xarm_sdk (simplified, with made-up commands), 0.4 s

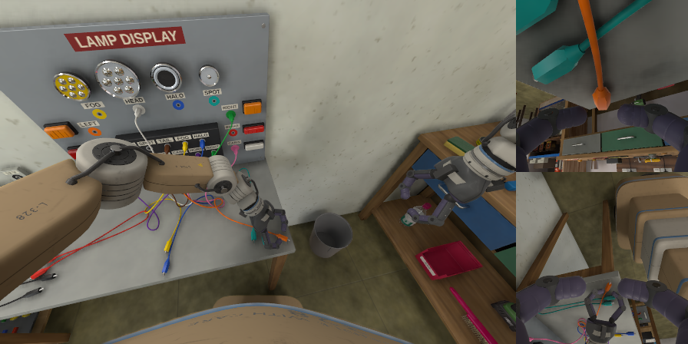R 321 -343 1070, 4 29 -95, -99 13 0, 26, tips 0 -22 130, 0 21 130. L 326 -81 868, -25 -58 -78, 92 -39 0, 25, tips 0 21 130, 0 -20 131. Base. Head 0 50. Camera 93 -3 1470, 63 0 -77, 0 -100 0
right.set_servo_cartesian([321.4, -343.3, 1069.6, 179.9, 17.3, -97.2])
right.set_gripper_position(175)
right.move_thumb(0.0, -21.6, 130.0)
right.move_index(0.0, 21.0, 130.3)
left.set_servo_cartesian([325.9, -80.5, 867.9, -179.7, 38.9, 67.1])
left.set_gripper_position(169)
left.move_thumb(0.0, 21.2, 129.9)
left.move_index(0.0, -20.5, 130.7)
base.move(0.0, 0.0, 0.0)
head.move(0.0, 50.4)

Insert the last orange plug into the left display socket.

right.set_servo_cartesian([321.4, -343.1, 1069.7, 179.9, 17.3, -97.2])
right.set_gripper_position(176)
right.move_thumb(0.0, -22.0, 129.8)
right.move_index(0.0, 21.1, 130.3)
left.set_servo_cartesian([326.4, -80.5, 848.7, -180.0, 38.5, 67.3])
left.set_gripper_position(88)
left.move_thumb(0.0, 14.2, 130.0)
left.move_index(0.0, -15.5, 130.8)
